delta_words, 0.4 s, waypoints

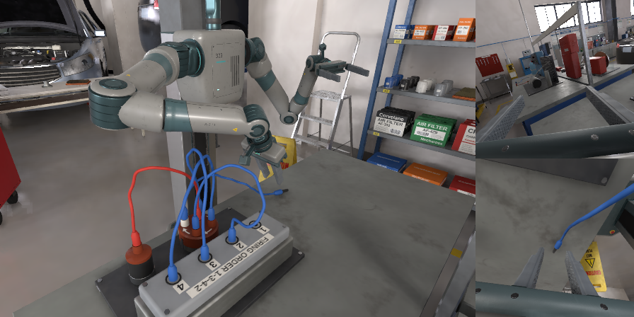R 118 458 809, 29 87 41, -74 -7 67, 44. L 461 195 1171, 35 7 -93, -93 10 -35, 128. Base. Camera 573, 0 44 90, 100 -1 0

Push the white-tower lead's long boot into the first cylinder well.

R right 21 down 42 away 37 tipaway 8 cw 14 tipleft 4 L right 0 tipaway 0 B500500500
